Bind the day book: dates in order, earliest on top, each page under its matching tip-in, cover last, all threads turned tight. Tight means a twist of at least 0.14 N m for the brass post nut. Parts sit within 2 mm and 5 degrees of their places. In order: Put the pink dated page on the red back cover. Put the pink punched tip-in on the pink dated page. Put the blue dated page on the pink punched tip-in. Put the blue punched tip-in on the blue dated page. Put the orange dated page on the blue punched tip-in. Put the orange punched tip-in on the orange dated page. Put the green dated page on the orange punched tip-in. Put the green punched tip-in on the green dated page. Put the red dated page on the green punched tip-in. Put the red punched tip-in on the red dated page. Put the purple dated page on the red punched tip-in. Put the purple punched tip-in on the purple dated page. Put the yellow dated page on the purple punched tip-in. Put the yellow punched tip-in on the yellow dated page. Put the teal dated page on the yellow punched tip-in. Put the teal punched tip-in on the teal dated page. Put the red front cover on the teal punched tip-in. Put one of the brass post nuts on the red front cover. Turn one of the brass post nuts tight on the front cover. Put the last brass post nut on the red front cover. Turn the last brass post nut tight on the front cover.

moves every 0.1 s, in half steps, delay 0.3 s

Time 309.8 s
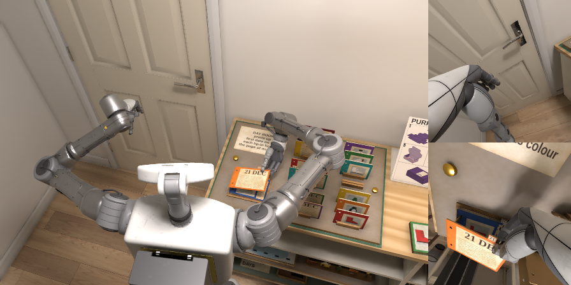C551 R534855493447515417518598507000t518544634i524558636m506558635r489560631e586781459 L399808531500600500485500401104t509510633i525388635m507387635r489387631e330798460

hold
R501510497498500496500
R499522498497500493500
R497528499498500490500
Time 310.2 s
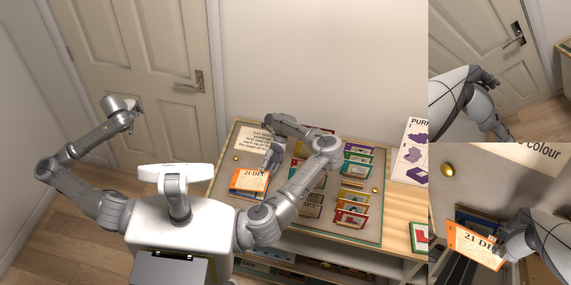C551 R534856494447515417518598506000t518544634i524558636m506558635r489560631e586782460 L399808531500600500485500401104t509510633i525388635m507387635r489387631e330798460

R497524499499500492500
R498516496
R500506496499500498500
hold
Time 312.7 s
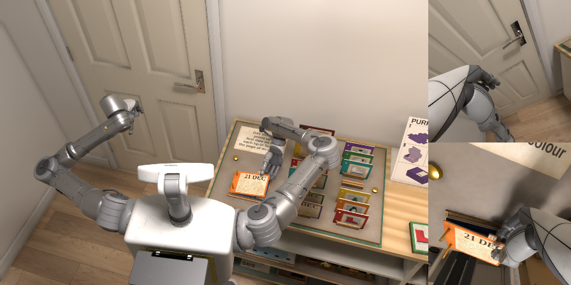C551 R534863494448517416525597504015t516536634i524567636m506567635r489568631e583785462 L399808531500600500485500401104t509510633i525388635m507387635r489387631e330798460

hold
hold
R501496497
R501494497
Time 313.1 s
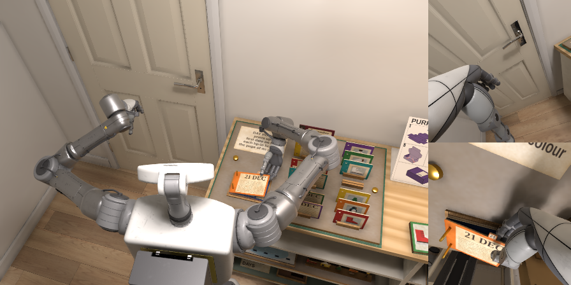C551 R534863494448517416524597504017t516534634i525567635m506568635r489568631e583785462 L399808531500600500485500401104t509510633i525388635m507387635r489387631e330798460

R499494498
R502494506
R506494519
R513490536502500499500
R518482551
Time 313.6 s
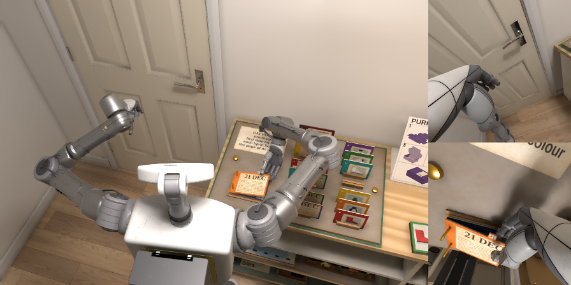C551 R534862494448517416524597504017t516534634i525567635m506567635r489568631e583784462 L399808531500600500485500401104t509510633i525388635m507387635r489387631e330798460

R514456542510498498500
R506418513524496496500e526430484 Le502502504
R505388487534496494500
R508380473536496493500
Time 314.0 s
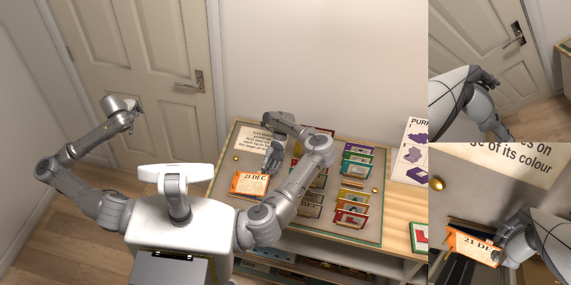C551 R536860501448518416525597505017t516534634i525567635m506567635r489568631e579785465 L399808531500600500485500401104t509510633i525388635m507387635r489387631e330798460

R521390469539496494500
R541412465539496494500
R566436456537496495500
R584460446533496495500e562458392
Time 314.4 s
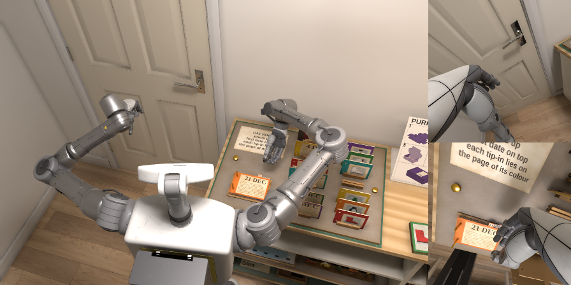C551 R537841501451537421528592526017t516534634i525567635m506567635r489568631e589768457 L399808531500600500485500401104t509510633i525388635m507387635r489387631e330798460

R596480441531496495500
R601490441531496495500
R601496441530496494500
R601498441528496494500
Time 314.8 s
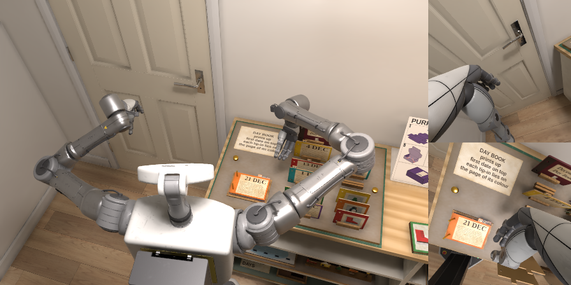C551 R547829495455557431531582548017t516534634i525567635m506567635r489568631e603755435 L399808531500600500485500401104t509510633i525388635m507387635r489387631e330798460

R599498442528496494500
R599498442529496496500
R601498441530496494500
R601498441530498494500
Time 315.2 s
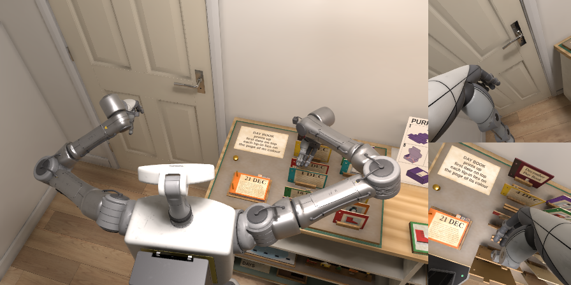C551 R571828482460574446532566567017t516534634i525567635m506567635r489568631e613752409 L400808531500600500485500401104t509510633i525388635m507387635r489387631e330798460

R598498440530498494500
R598498440531496495500
R599498442530496494500
R599498442528498494500e478492418
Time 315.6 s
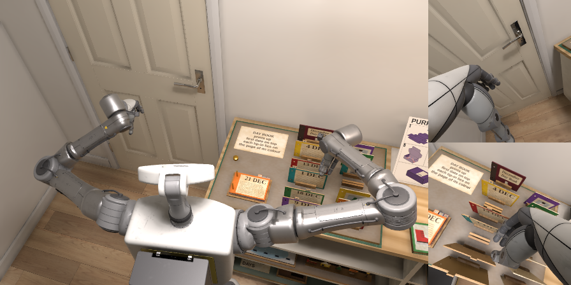C551 R592828471464586462533549581017t516534634i525567635m506567635r489568631e614749383 L400808531500600500485500401104t509510633i525388635m507387635r489387631e330798460

R595508437530498494500
R587520434534496494500
R572538430534496494500
R553554436532496493500
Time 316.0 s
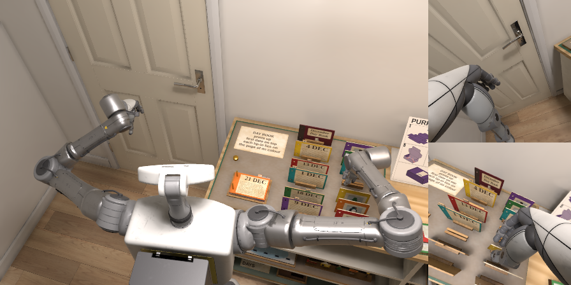C551 R611828461468592479532532589017t516534634i525567635m506567635r489568631e610745363 L400808531500600500485500401104t509510633i525388635m507387635r489387631e330798460

R531566452525498493500
R511570476
R501562493
R498550501
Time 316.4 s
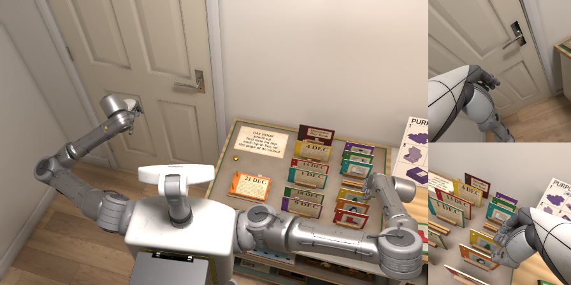C551 R629836448472596503530506595017t516534634i525567635m506567635r489568631e605746351 L400808531500600500485500401104t509510633i525388635m507387635r489387631e330798460

R497530499
R498512496
hold
hold
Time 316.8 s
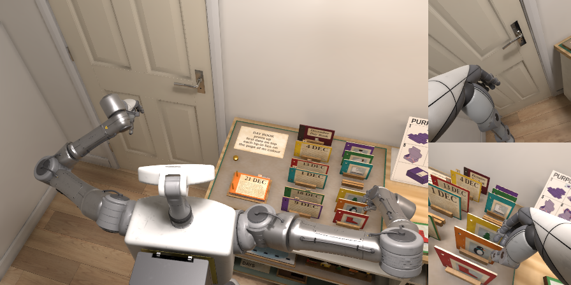C551 R631849445473596508530500595017t516534634i525567635m506567635r489568631e608748354 L400808531500600500485500401104t509510633i525388635m507387635r489387631e330798460

hold
hold
hold
R496496500
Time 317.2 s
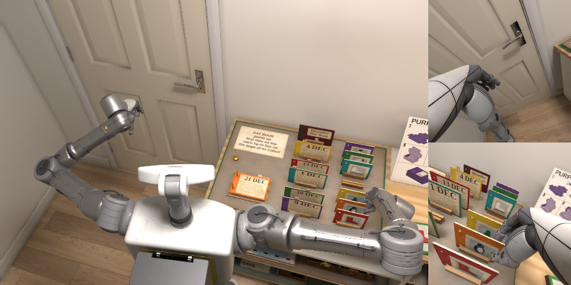C551 R631851445474596508530500595017t516534634i525567635m506567635r489568631e608748355 L400808531500600500485500401104t509510633i525388635m507387635r489387631e330798460

hold
hold
hold
Rt500502500i500497500m500497500r500497500
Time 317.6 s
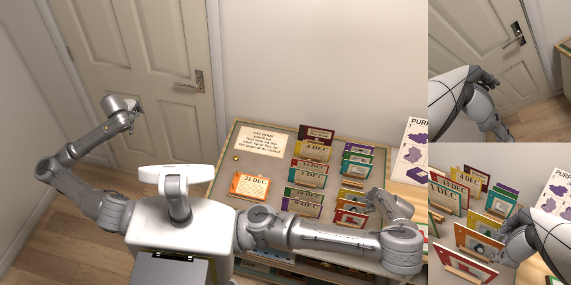C551 R631851445474596508530500595017t516534634i525567635m506567635r489568631e608748355 L400808531500600500485500401104t509510633i525388635m507387635r489387631e330798460

Rt501503500i500496500m500496500r500496500
Ri500496500m500496500r500496500
Rt500503500i500496500m500496500r500496500
Rt500503500i500496500m500496500r500496500
Ri500495500m500496500r500496500
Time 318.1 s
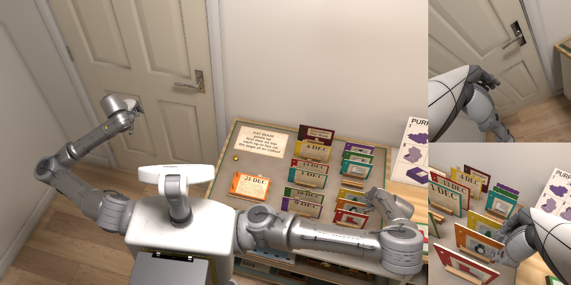C551 R631851445474596508530500595013t516536634i525565635m506565635r489565631e608748355 L400808531500600500485500401104t509510633i525388635m507387635r489387631e330798460

Rt500503500i500495500m500495500r500496500
Rt500503500i500495500m500495500r500496500
Rt500503501r500496500
Rt500502499m500499499r500496500
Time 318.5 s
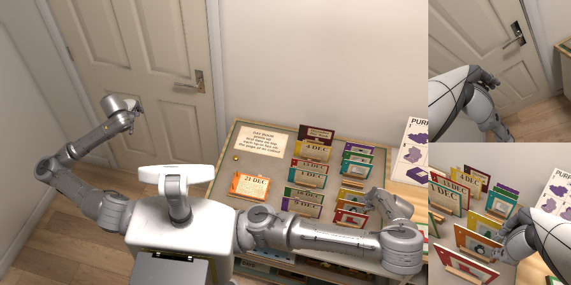C551 R631851445474596508530500595004t517539634i525560635m506560635r489560631e608748355 L400808531500600500485500401104t509510633i525388635m507387635r489387631e330798460

Rt501511496i499494497m500497498r500495500
Rt502519492i498490495m500495497
Rt502521491i497488494m500493496
Rt502520492i497488495
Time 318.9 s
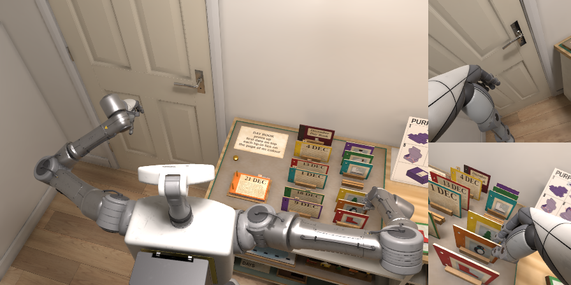C551 R631851445474596508530500595000t517540635i525557636m506557636r489555631e608748355 L400808531500600500485500401104t509510633i525388635m507387635r489387631e330798460

Rt502520492
Rt502520492
Rt502520492
Rr500505500
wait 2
Rr500501499
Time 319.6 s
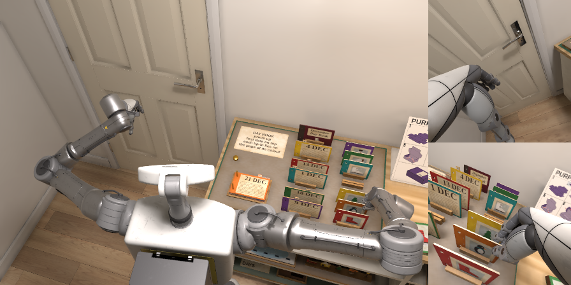C551 R631851445474596508530500595000t517543633i525556635m507557635r489552631e608748355 L400808531500600500485500401104t509510633i525388635m507387635r489387631e330798460

hold
Rr500499498
hold
hold
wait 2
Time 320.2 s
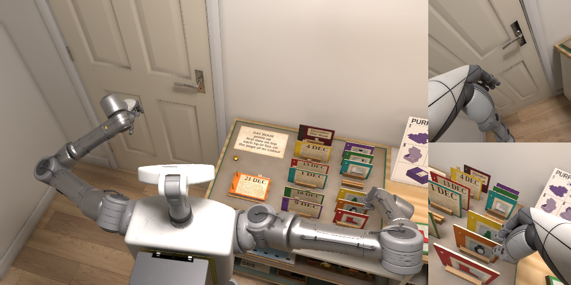C551 R631851445474596508530500595000t517543633i525556635m507557635r489555629e608748355 L400808531500600500485500401104t509510633i525388635m507387635r489387631e330798460

R499482498
R498464501
R495440509490500502500
R491422519480500504500
R491416530470502506500
R492418536465504509500
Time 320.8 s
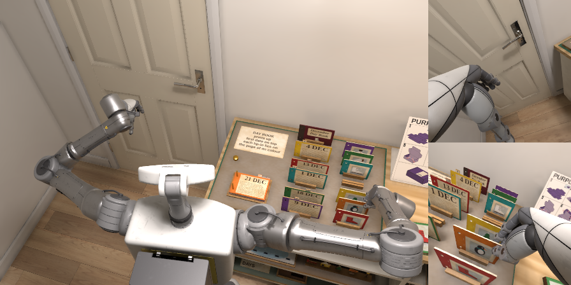C551 R631846445474596508530501595000t517543633i525556635m507557635r489555629e607748353 L400808531500600500485500401104t509510633i525388635m507387635r489387631e330798460

R492420541462504508500
R487420541462504508500
R478426540460504509500
R464436542460502509500
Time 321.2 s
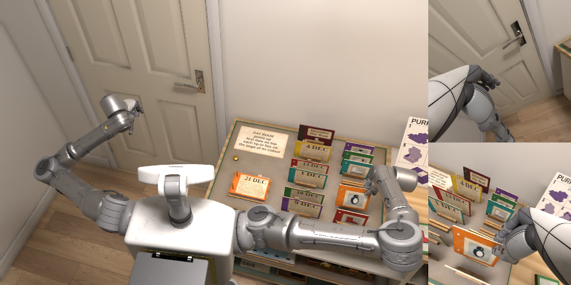C551 R629830451469594487531523592000t517543633i525556635m507557635r489555629e607745356 L400808531500600500485500401104t509510633i525388635m507387635r489387631e330798460

R436460548462502508500
R410482548466502508500
R395498545470502506500
R392506543472502506500
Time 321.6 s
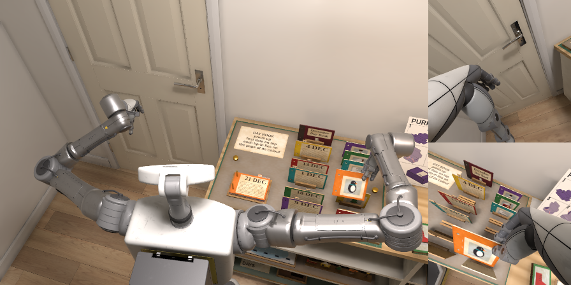C551 R625817457464587466532546583000t517543633i525556635m507557635r489555629e612746370 L400808531500600500485500401104t509510633i525388635m507387635r489387631e330798460

R389510541473502507500e503506592
R389510541473502507500
R391508541474502505500
R391510541474502505500
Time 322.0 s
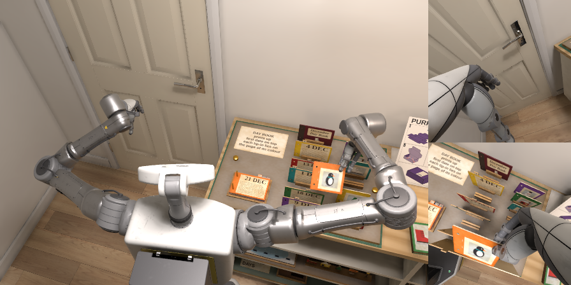C551 R605815466460575448531565570000t517543633i525556635m507557635r489555629e614748386 L400808531500600500485500401104t509510633i525388635m507387635r489387631e330798460

R391510541475502507500
R391510541473504507500
R393510540473504507500e465512611
R393510540475504507500
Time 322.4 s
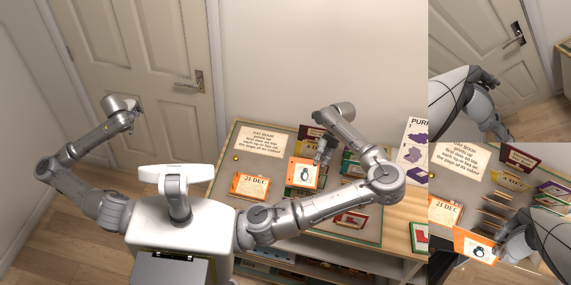C551 R579817476455560434529580553000t517543633i525556635m507557635r489555629e613750406 L400808531500600500485500401104t509510633i525388635m507387635r489387631e330798460

R392508538475502507500
R392512538475502507500
R399526538472504506500
R406544534468504507500
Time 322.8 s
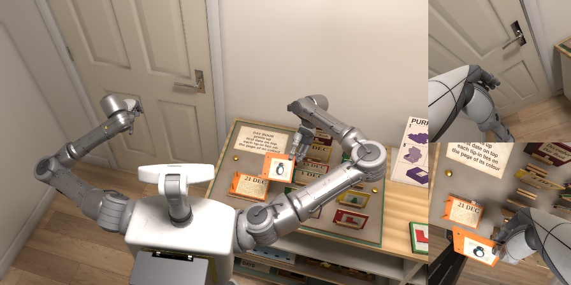C551 R560819483452546426527589538000t517543633i525556635m507557635r489555629e607753428 L400808531500600500485500401104t509510633i525388635m507387635r489387631e330798460

R425572528466504508500e431562597
R447594519466504508500
R469600509470504506500
R482592503478504505500
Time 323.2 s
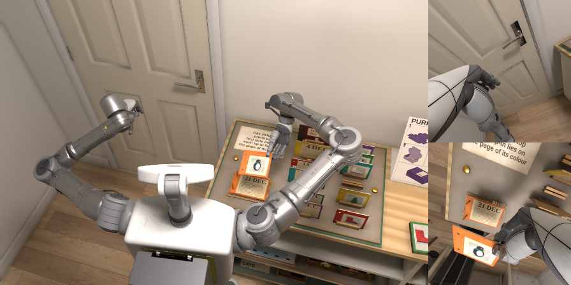C551 R538823491449528419523596518000t517543633i525556635m507557635r489555629e595760449 L399808531500600500485500401104t509510633i525388635m507387635r489387631e330798460

R493568499488502503500
R498544496
R501520497
hold
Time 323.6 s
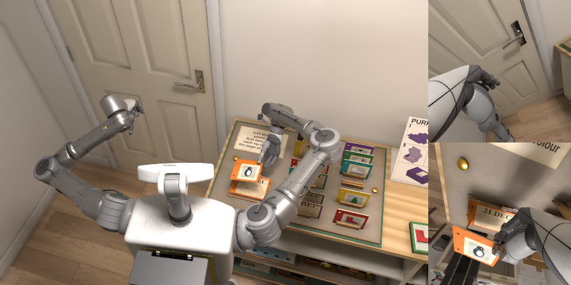C551 R529844494446505416518598495000t517543633i525556635m507557635r489555629e584776462 L400808531500600500485500401104t509510633i525388635m507387635r489387631e330798460

hold
hold
hold
hold
R502498495
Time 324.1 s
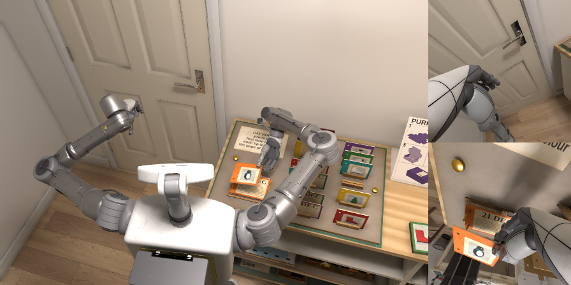C551 R529848494446505416518598494000t517543633i525556635m507557635r489555629e582780463 L399808531500600500485500401104t509510633i525388635m507387635r489387631e330798460

hold
R503498497
hold
hold
R495510498506500493500
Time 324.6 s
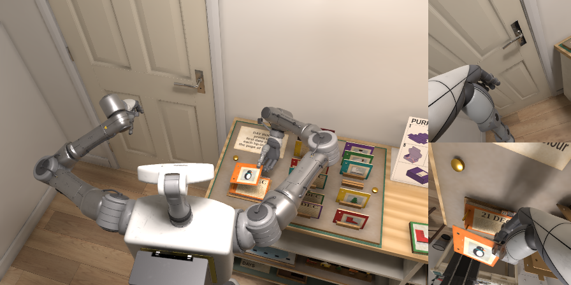C551 R530848494446505416518598494000t517543633i525556635m507557635r489555629e582780463 L399808531500600500485500401104t509510633i525388635m507387635r489387631e330798460

R489520500510500489500
R491524500508500492500
R497524497503500497500
R501522497
R502516499
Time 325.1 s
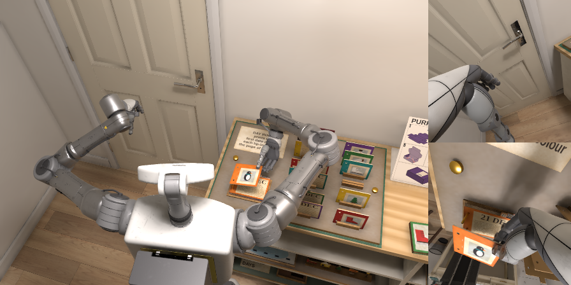C551 R529850494446510416522598498000t517543633i525556635m507557635r489555629e582780463 L400808531500600500485500401104t509510633i525388635m507387635r489387631e330798460

R499512498
R498510496
R500510496e492506506
R501510497e490502507
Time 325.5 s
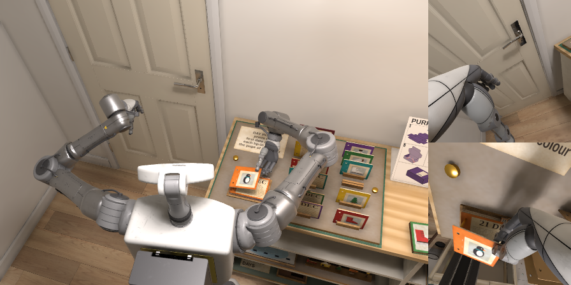C551 R528855495446512416524597499000t517543633i525556635m507557635r489555629e581782464 L399808531500600500485500401104t509510633i525388635m507387635r489387631e330798460

Re492504506
hold
hold
hold
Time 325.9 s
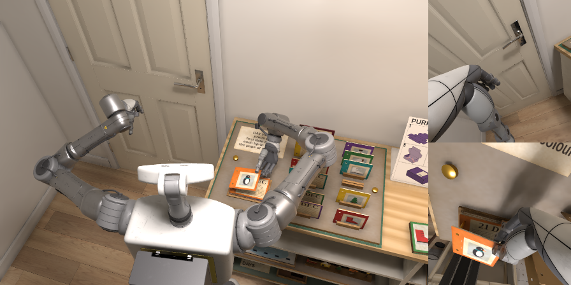C551 R528858494446512416523597499000t517543633i525556635m507557635r489555629e580783464 L399808531500600500485500401104t509510633i525388635m507387635r489387631e330798460

R501504497499500498500
R501510497500500496500
R499514498498500490500
R499514498496500486500
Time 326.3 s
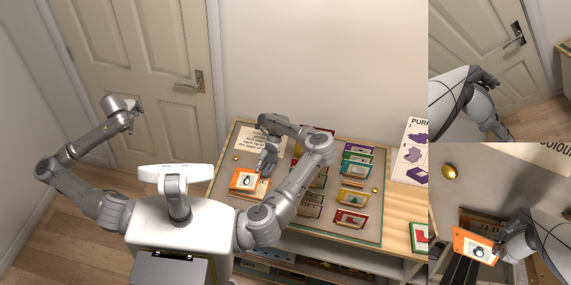C551 R528858494446512416524597499000t517543633i525556635m507557635r489555629e580783464 L399808531500600500485500401104t509510633i525388635m507387635r489387631e330798460

R497510499497500488500
R499506498499500492500
R501502497
R501500497499500498500
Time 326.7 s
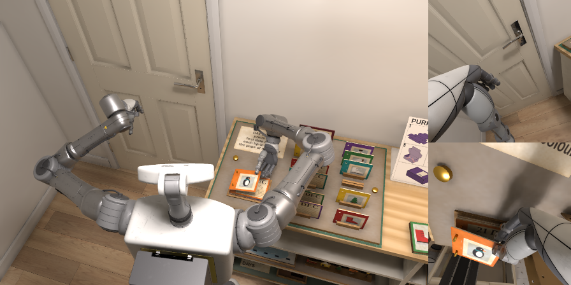C551 R528861494447514416530596497000t517543633i525556635m507557635r489555629e578784466 L399808531500600500485500401104t509510633i525388635m507387635r489387631e330798460

hold
hold
Rt502510497i499494498m500496499r500499500
Rt500499500i500499500m500499500r500501500
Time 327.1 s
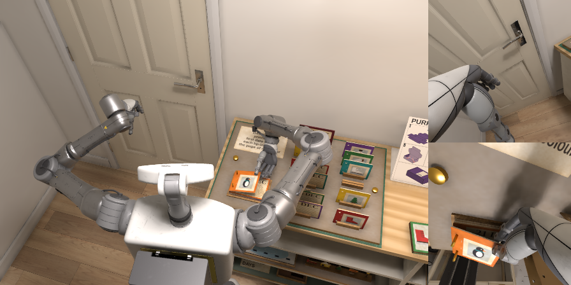C551 R528862495448515416533594496000t517543633i525556635m507557635r489555629e577784466 L399808531500600500485500401104t509510633i525388635m507387635r489387631e330798460

Ri500501500m500501500
hold
Rt500500499i500501499m500501499r500502500
Ri500501500m500501500
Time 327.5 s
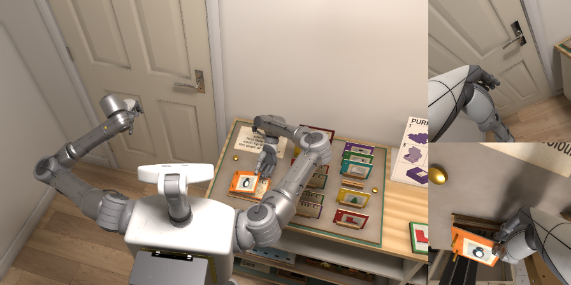C551 R528862495448515416533594496000t517542634i526557636m507558636r489555629e577784466 L399808531500600500485500401104t509510633i525388635m507387635r489387631e330798460

Rt499495500i500505500m500506500r500505500
Rt499492501i499509500m500508500r500509502
hold
Rt499497501r500505502
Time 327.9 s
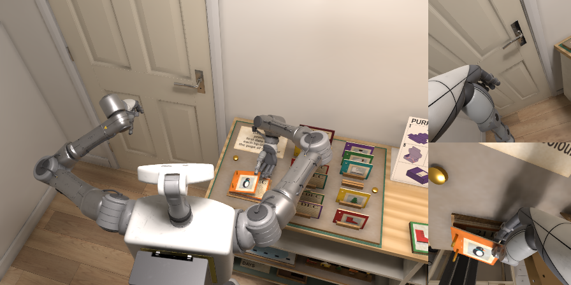C551 R528862495448515416533594496002t517541633i526558635m507559635r489557629e577784466 L399808531500600500485500401104t509510633i525388635m507387635r489387631e330798460

Rr500502501
Rt500501500m500504501r500502500
Rm499504501r500501500
hold
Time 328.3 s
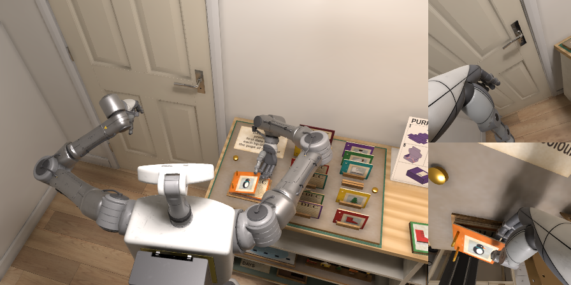C551 R528862495448515416533594496016t516533634i525567635m507565635r489566631e577784466 L399808531500600500485500401104t509510633i525388635m507387635r489387631e330798460

R501498497m500504501
Rm500504501
R500496496m500504501
R500496496
R508494494
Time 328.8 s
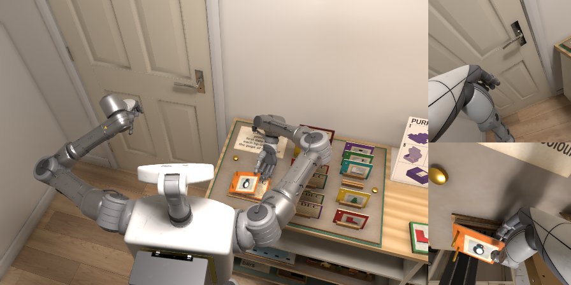C551 R528862495448515416533594496016t516534634i525567635m506566635r488567631e577784467 L399808531500600500485500401104t509510633i525388635m507387635r489387631e330798460

R523494492m500503501
R540482498m501501501
R554464509503500501500m500498500
R549436512513498499500m500497499
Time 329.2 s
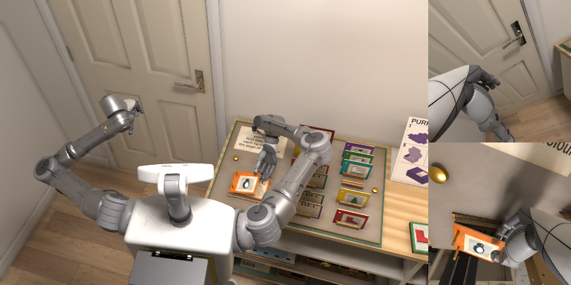C551 R528861494448515416533594496017t516534634i525567635m506569635r488567631e578784466 L399808531500600500485500401104t509510633i525388635m507387635r489387631e330798460

R529412501524496496500e539426470
R510398489534494494500e547404453
R505398481537492495500
R510410478538492497500
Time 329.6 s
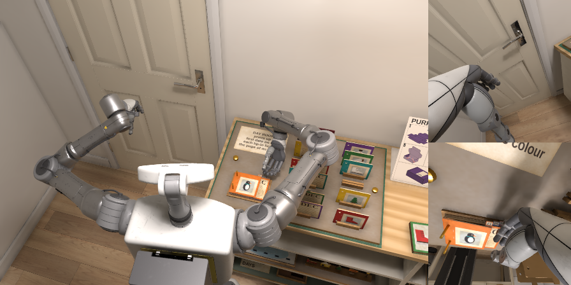C551 R537854496448518417533594499017t516534634i525567635m506568636r488567631e583779463 L400808531500600500485500401104t509510633i525388635m507387635r489387631e330798460

R518426477538494497500
R530444474538494497500
R538462468537494495500
R548476464537494495500
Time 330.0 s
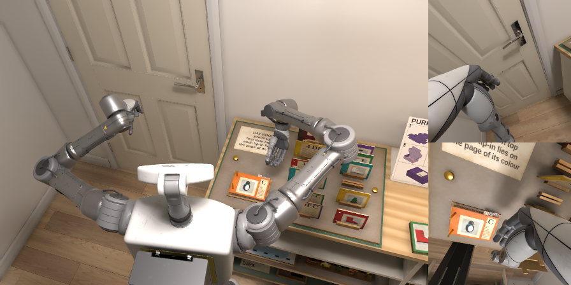C551 R539835493453541422536590526017t516534634i525567635m506568635r489567631e593760451 L399808531500600500485500401104t509510633i525388635m507387635r489387631e330798460

R552486460537494495500
R556494458537492495500
R556496458537492495500
R556496458538494497500
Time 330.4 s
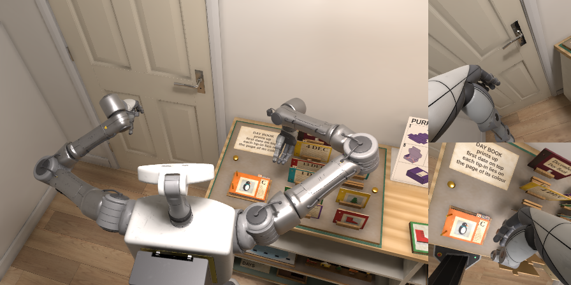C551 R546828489458561433538579548017t516534634i525567635m506568635r489567631e604752433 L400808531500600500485500401104t509510633i525388635m507387635r489387631e330798460

R556498458538494497500
R558498457537494495500
R558498457537494495500
R555498456537494495500
